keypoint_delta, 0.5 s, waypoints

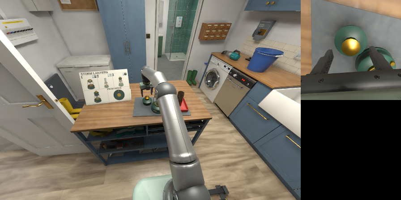R -31 564 710, 0 100 0, 95 0 32, 76. Camera 676, 0 66 75, 100 0 0

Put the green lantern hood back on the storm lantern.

R500537500513499504487500495
